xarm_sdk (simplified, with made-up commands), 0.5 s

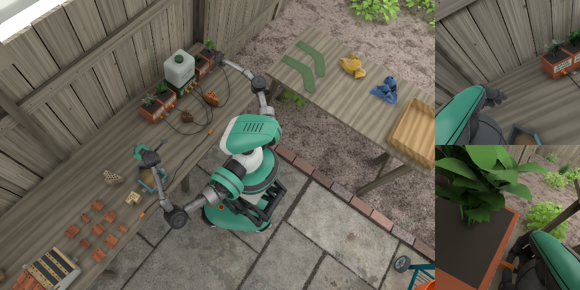R 677 -547 32, 22 12 -97, -1 -99 -13, 1, tips 17 36 106, 19 58 108, 6 45 63, -10 43 56, -22 42 51. L 489 336 307, -1 -23 -97, -100 1 1, 96, tips 15 12 123, 21 -106 124, 4 -106 125, -13 -107 122, -28 -104 102. Base. Camera -45 658 1678, 19 -38 -91, -81 -59 8
right.set_servo_cartesian([677.3, -547.2, 32.1, -172.4, -12.7, -2.3])
right.set_gripper_position(6)
right.move_thumb(17.2, 35.6, 105.7)
right.move_index(18.5, 57.9, 108.2)
right.move_middle(6.2, 44.8, 63.0)
right.move_ring(-9.8, 43.0, 56.2)
right.move_little(-21.7, 41.6, 50.9)
left.set_servo_cartesian([488.9, 336.1, 307.2, 179.4, -13.3, -90.2])
left.set_gripper_position(850)
left.move_thumb(15.1, 12.0, 123.1)
left.move_index(21.1, -105.7, 124.2)
left.move_middle(4.0, -106.2, 125.3)
left.move_ring(-12.5, -106.9, 121.5)
left.move_little(-28.1, -104.4, 102.2)
base.move(0.0, 0.0, 0.0)

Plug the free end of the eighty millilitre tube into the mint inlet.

right.set_servo_cartesian([685.3, -544.5, 32.1, -172.4, -12.8, -2.1])
right.set_gripper_position(0)
right.move_thumb(19.9, 59.8, 90.7)
right.move_index(25.5, 30.0, 80.8)
right.move_middle(6.2, 44.9, 63.1)
right.move_ring(-10.0, 42.4, 55.8)
right.move_little(-21.2, 41.1, 51.7)
left.set_servo_cartesian([489.9, 336.3, 306.7, 179.4, -13.3, -90.2])
base.move(0.1, 0.0, 0.0)
